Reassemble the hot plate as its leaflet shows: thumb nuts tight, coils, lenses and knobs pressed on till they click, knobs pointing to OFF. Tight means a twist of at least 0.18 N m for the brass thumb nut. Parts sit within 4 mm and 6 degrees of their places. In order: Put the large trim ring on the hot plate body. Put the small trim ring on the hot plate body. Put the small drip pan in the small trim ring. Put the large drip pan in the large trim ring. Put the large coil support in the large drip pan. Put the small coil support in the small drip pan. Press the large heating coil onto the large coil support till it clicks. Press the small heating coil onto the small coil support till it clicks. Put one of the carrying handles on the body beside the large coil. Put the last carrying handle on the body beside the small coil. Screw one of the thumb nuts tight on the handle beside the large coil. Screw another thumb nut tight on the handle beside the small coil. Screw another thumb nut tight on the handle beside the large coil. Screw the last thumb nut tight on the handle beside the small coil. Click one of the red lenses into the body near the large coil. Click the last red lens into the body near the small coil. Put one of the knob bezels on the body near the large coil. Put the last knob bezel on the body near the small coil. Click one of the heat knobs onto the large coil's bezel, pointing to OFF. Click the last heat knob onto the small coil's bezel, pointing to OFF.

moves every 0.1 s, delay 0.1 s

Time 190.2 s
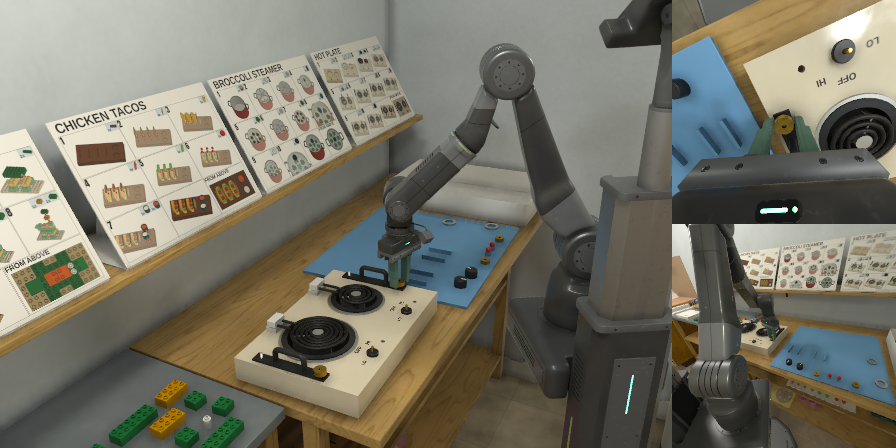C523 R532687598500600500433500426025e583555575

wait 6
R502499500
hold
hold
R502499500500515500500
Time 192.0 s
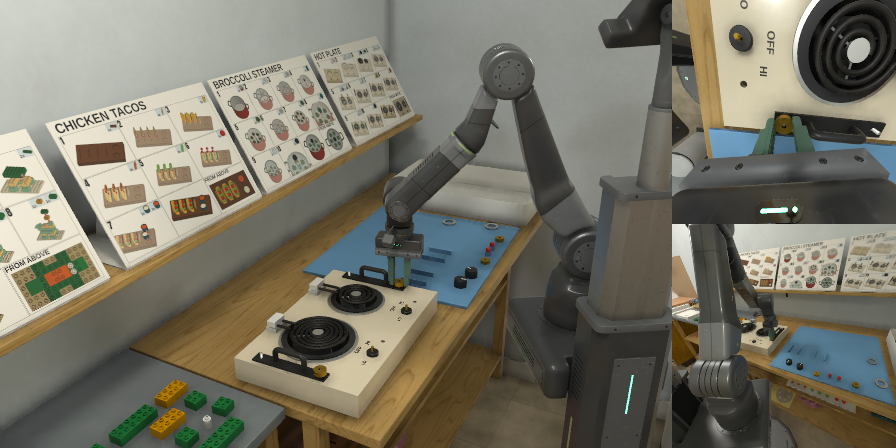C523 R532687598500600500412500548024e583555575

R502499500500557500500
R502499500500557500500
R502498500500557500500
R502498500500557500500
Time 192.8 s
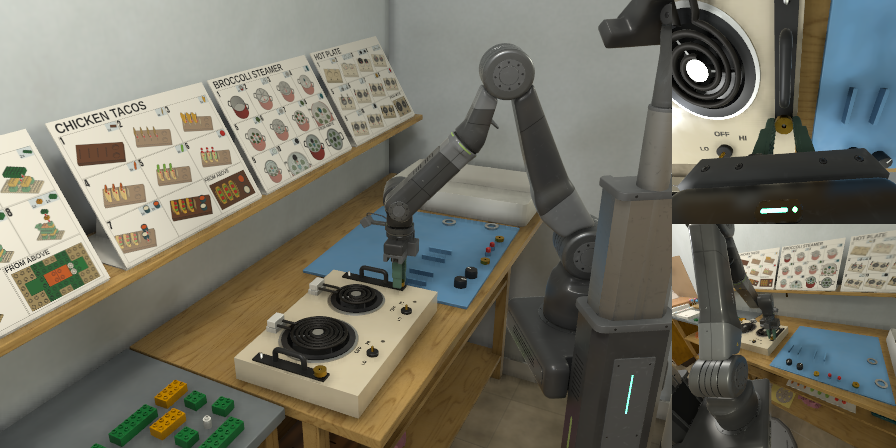C523 R532688598500600500556500583024e583555575

R502498500500557500500
R502498500500557500500
R502498500500555500500
R502498500500548500500
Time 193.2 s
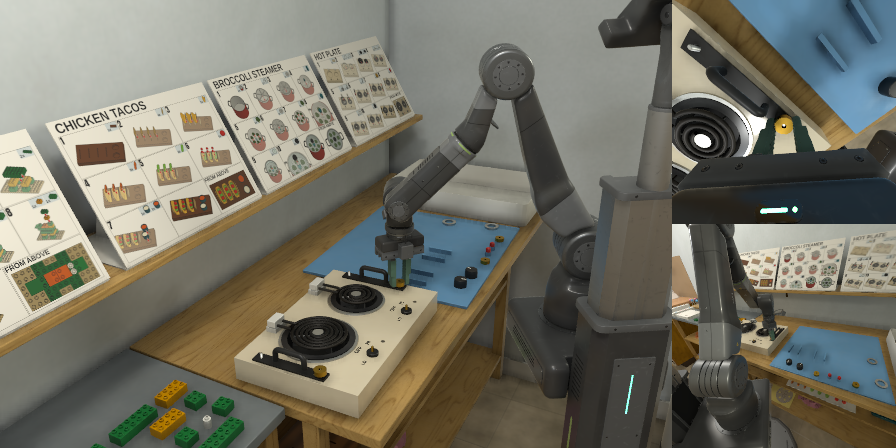C523 R532688598500600500599500516024e583555575

R502498500500539500500
R502498500500524500500
R502498501500511500500
hold
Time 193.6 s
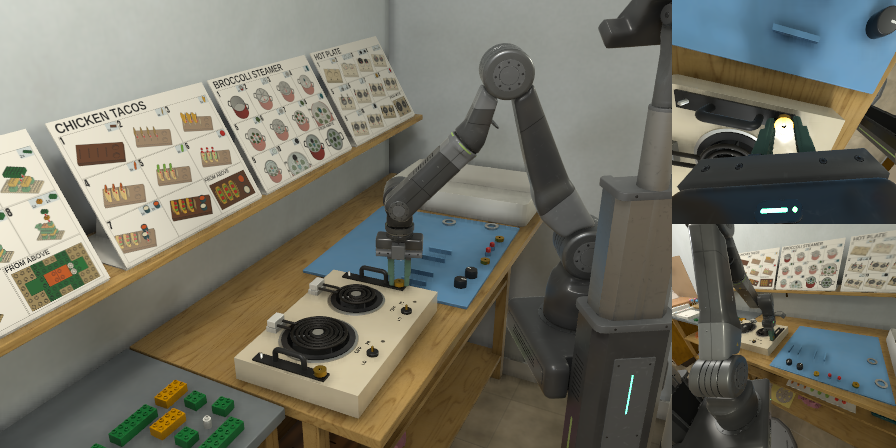C523 R532687598500600500598500481025e583555575

hold
R502499500500502500513
hold
hold
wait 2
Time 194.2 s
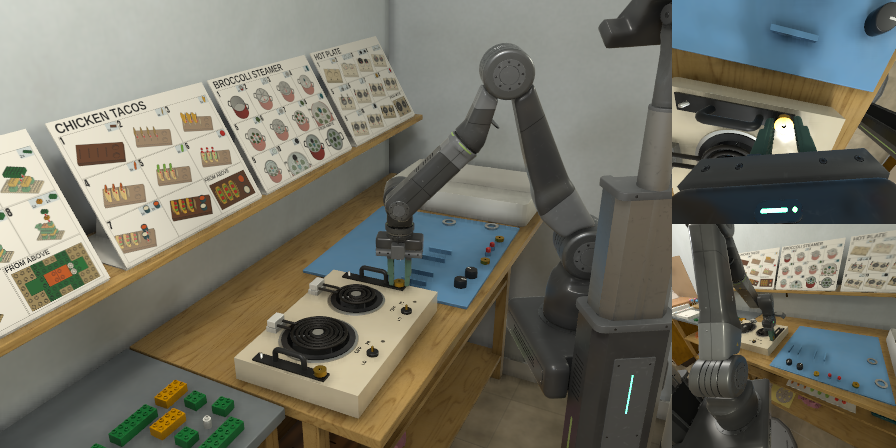C523 R532687598500600500598500479037e583555575

hold
hold
hold
R501490501
R503482502500499500500
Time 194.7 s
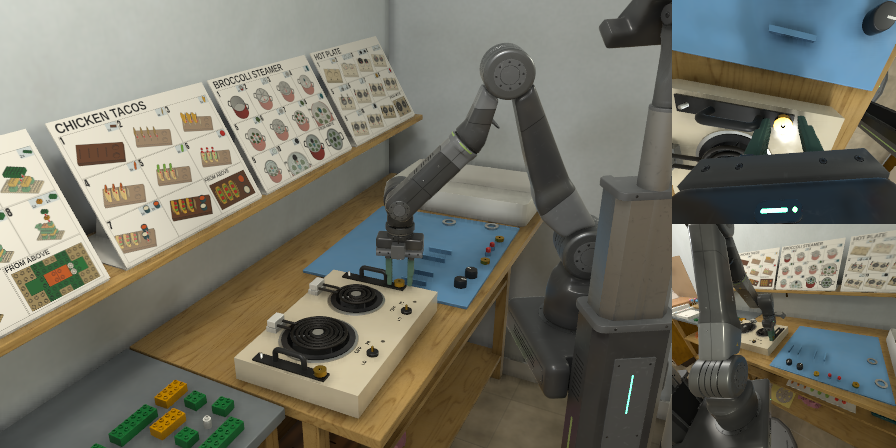C523 R532687598500600500598500478038e584555575

R511481508500496500500
R520485515500492500500
R532492524500484500500
R541499531500475500500
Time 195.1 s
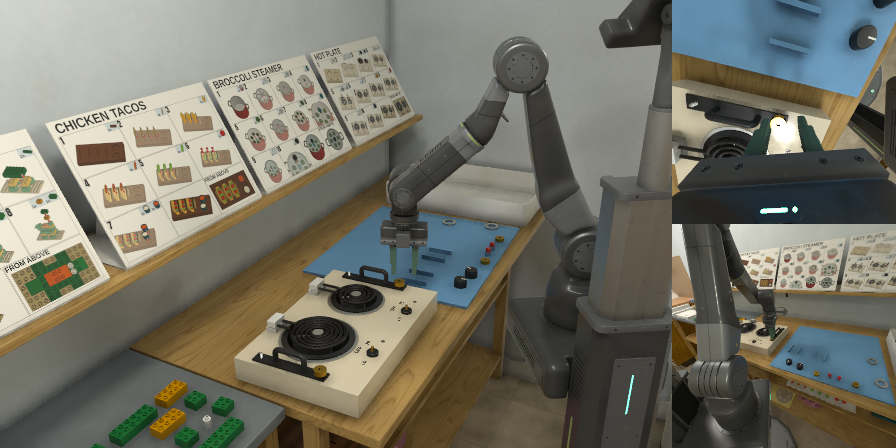C523 R536680601500600500599500484038e591552576

R545504535500472500500
R547506536500473500500
R548507537501474500500
R549507537501473499500
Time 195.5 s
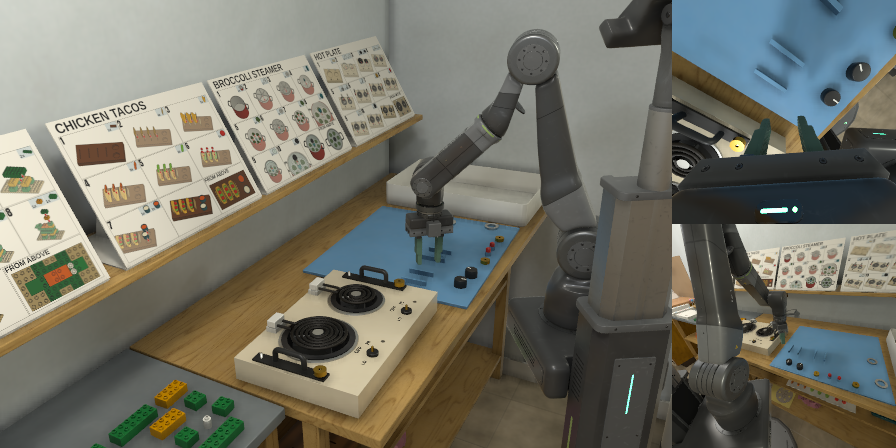C523 R556682618499600499596501527038e601549584

R549506537501473499500
R547506537501474500500
R545506535501475500500
R542506532501477499500
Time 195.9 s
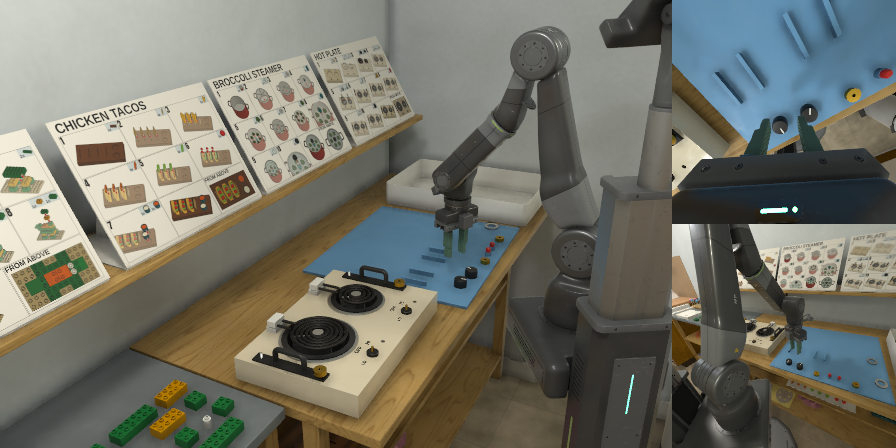C523 R574684632499600499581501558038e604549590

R537506528501479499500
R532506525501481499500
R526506520501483499500
R521506516501485499500
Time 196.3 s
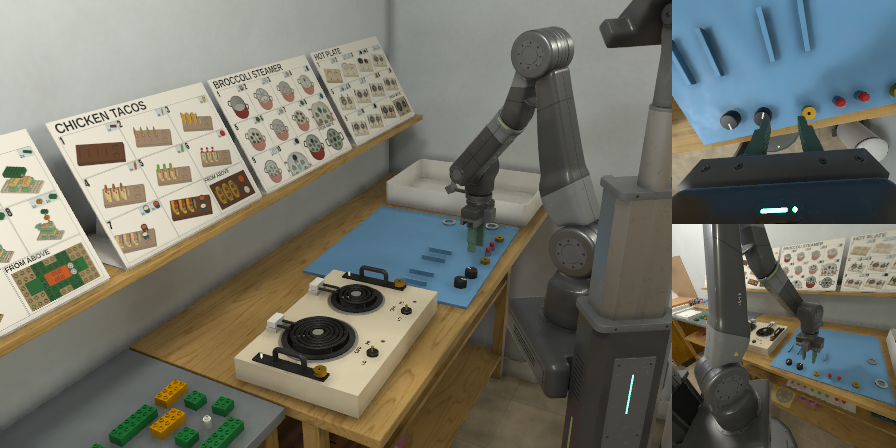C523 R590687644499600500559501581038e608550598

R516507512500491500500
R512509509500497500500
R507510505
R503509501
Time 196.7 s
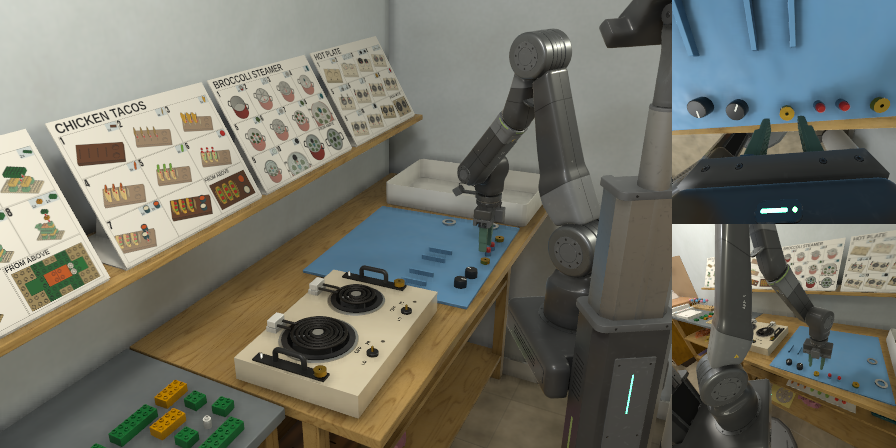C523 R597691651500600500547501588038e608553606

R501505500
hold
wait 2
R501500499
hold
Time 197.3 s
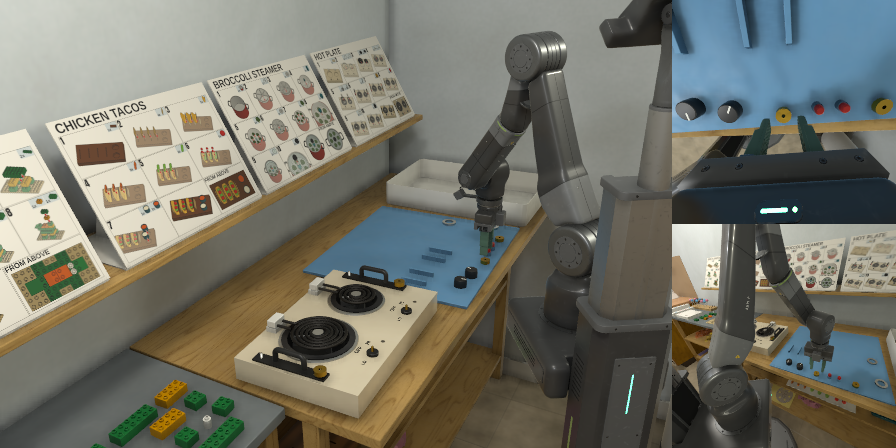C523 R597693651500600500547500588038e607553607

hold
hold
hold
hold
hold
R500500499
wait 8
R500506500
R500512500
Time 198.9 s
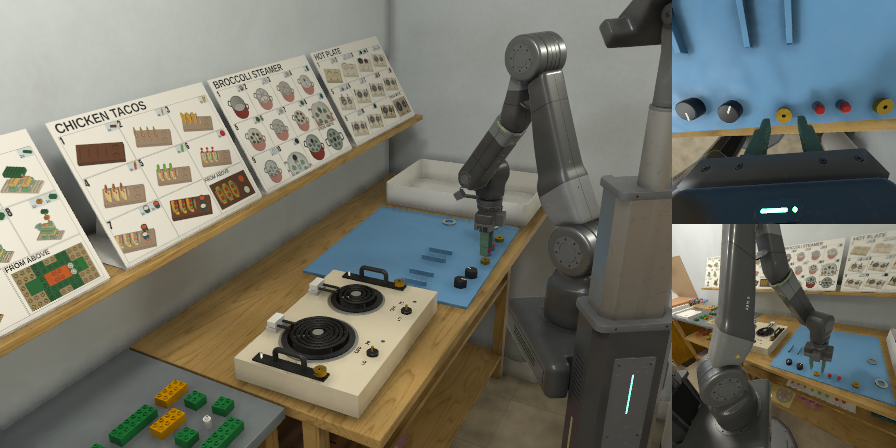C523 R597693651500600500547500588038e607553607

R500515499
R500514499
R500511499
R501508500
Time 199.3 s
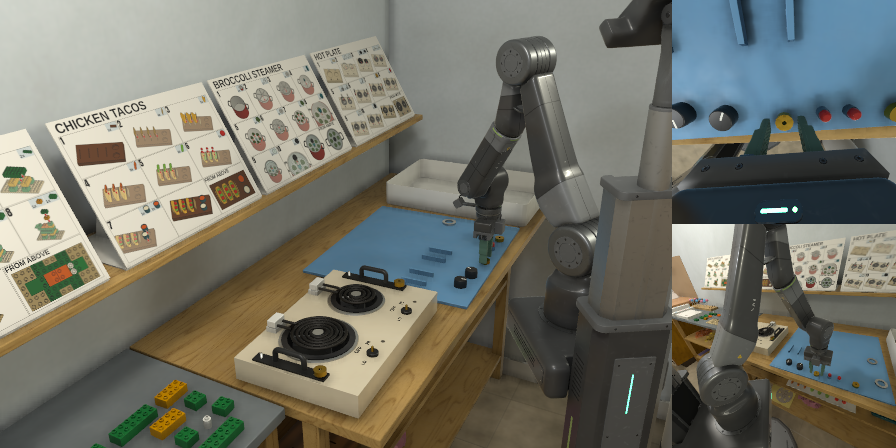C523 R597700651500600500547500588038e603556612

R501504499
hold
hold
R500500500500500500462
hold
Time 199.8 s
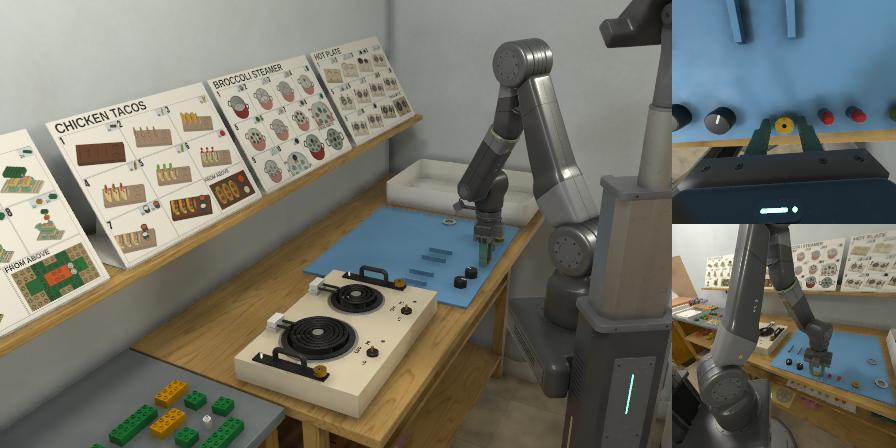C523 R597701650500600500547500588038e602558614

hold
R501499499
hold
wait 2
R500490499
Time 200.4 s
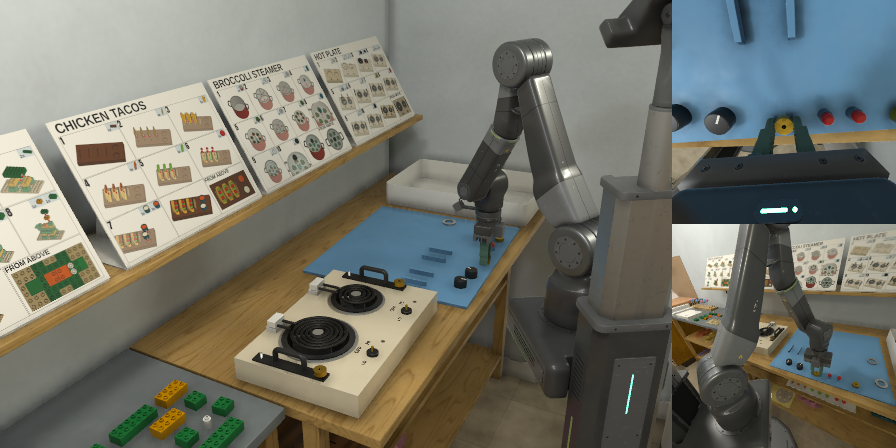C523 R597701650500600500547500588025e602558614

R499480499
R495473495
R489472489500499500500
R480474482500494500500
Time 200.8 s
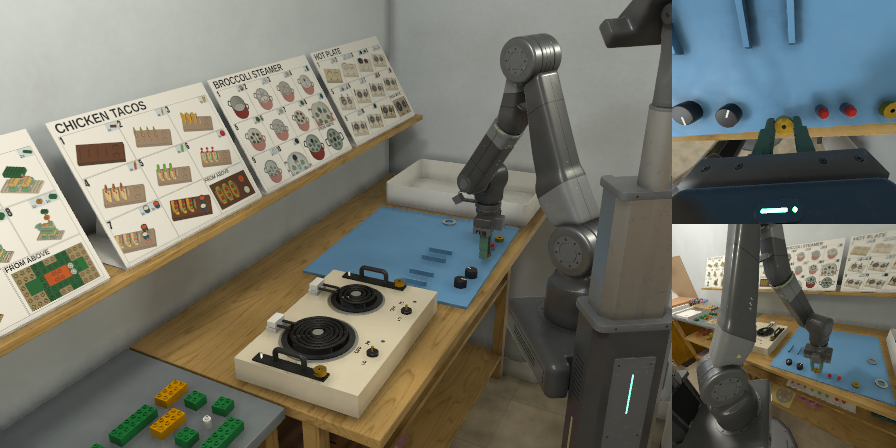C523 R596694650500600500547500588025e606554608

R472477475500487500500
R463482468500479500500
R457487464500473500500
R454491461499471500500
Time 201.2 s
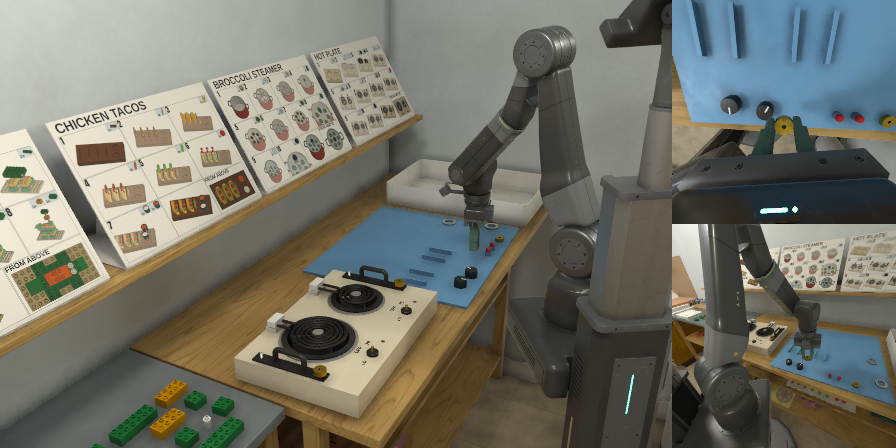C523 R582684637501600501525499597025e607548590

R453494460499472501500
R452496460499474501500
R451497459499475501500
R451498459499475500500
